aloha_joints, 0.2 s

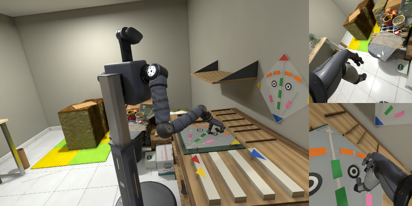R joints -26 19 24 117 3 -67 39, 335 -476 885, 0 -1 -100, 68 -74 1, 29, tips 16 17 107, 16 77 108, 6 44 74, -10 40 66, -21 39 59. L joints 69 77 -83 122 53 -108 134, 400 439 1064, 0 0 -100, 0 -100 0, 33, tips 15 -23 125, 24 -71 126, 6 -71 125, -10 -40 66, -21 -39 59. Torso joints 842. Base. Camera -640 -823 1427, 71 65 -27, 65 -76 -11
[1.205, 1.340, -1.452, 2.137, 0.919, -1.883, 2.344, 0.34, 0.015, -0.023, 0.125, 0.024, -0.071, 0.126, 0.006, -0.071, 0.125, -0.010, -0.040, 0.066, -0.021, -0.039, 0.059, -0.455, 0.329, 0.411, 2.042, 0.055, -1.178, 0.688, 0.30, 0.016, 0.017, 0.107, 0.016, 0.077, 0.108, 0.006, 0.044, 0.074, -0.010, 0.040, 0.066, -0.021, 0.039, 0.059, 0.842, 0.000, 0.000, 0.000]

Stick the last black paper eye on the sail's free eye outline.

[1.205, 1.340, -1.453, 2.137, 0.918, -1.882, 2.344, 0.34, 0.015, -0.023, 0.125, 0.024, -0.070, 0.126, 0.006, -0.070, 0.125, -0.010, -0.040, 0.066, -0.021, -0.039, 0.059, -0.364, 0.226, 0.388, 2.044, -0.143, -1.304, 0.820, 0.30, 0.016, 0.016, 0.107, 0.016, 0.076, 0.108, 0.006, 0.044, 0.075, -0.010, 0.040, 0.066, -0.021, 0.039, 0.059, 0.842, 0.000, 0.000, 0.000]
